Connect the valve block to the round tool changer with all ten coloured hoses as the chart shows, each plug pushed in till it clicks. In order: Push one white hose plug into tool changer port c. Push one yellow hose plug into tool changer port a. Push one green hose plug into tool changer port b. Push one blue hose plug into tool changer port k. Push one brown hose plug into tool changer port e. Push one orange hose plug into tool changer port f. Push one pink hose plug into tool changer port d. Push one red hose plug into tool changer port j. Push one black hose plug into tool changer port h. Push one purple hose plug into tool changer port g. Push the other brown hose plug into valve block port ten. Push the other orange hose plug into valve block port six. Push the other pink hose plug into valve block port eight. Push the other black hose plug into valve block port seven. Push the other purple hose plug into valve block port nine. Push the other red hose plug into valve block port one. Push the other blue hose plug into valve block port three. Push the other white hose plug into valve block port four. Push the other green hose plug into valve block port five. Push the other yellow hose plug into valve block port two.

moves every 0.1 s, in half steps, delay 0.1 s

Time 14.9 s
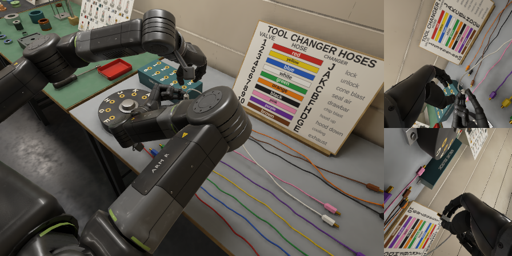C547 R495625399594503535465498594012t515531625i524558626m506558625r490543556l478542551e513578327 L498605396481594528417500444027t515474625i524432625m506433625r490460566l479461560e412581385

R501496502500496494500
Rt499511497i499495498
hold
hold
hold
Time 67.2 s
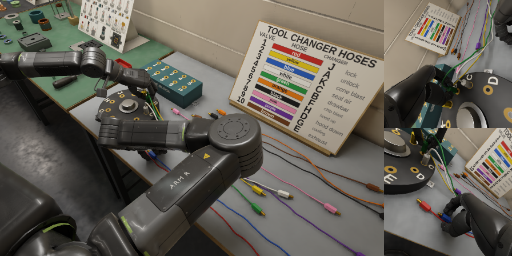C547 R469659368500600500569500572024t514527624i524566625m506566625r490540566l479539560e522590321 L460643422515595526402518493007t513463624i524441626m506443624r490457555l478458551e351601401

Rt501505500i500495500m500495500 L501504497
Rt501504500 L499508498
Rt500505500i500494500m500495500 L499512498
Rt500504500i500493499m500495500 L499518498
Rm500495500 L499520498
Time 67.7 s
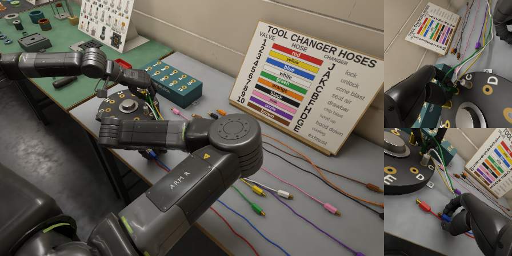C547 R469659369500600501570499572016t515531624i524563626m506561625r490540566l479539560e522590321 L460644422515595526402518493006t513463624i524441626m506443624r490457555l478458551e351602401

Rt500500499i500498500m500499500 L499524498
Rt501507498i499495498m500496498r500500499l500500499 L497526499
Rt501514496i498492498m499493497r500500497l500500497 L497526499
Rt502519495i498490497m499491496l501500497 L497522499
Rr500500497
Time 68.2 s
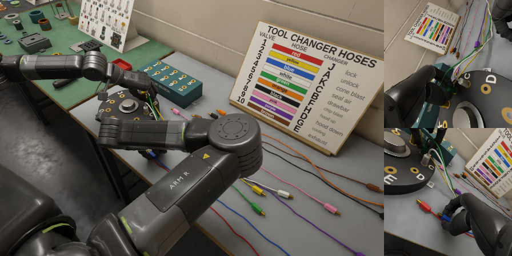C547 R469659368500600500570500572012t515532624i523560626m506559625r490540563l479539557e522590321 L460646422516595527402519493006t512463623i524442625m506442624r490457555l478458551e351603401

Rr500500497l501501497 L497518499
Ri499490496m500491496 L497514499
Rr500500497 L497510499
Rr500500497l500500498 L499506498
L499504498
